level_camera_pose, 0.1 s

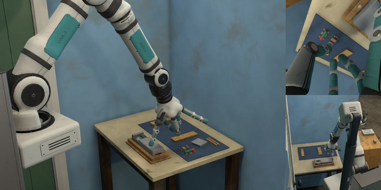R 97 730 1494, 28 94 20, -21 -14 97, 22, tips 0 -19 147, 110 -36 132, 11 16 147, -11 16 147, -111 -36 131. Camera 828, -2 36 93, 100 4 0
R524682624528594520479486597022t500500500i500500500m500500500r500500500l500500500

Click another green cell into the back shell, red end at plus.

R531686620529594518459495591022i503499496m501501500l498499498
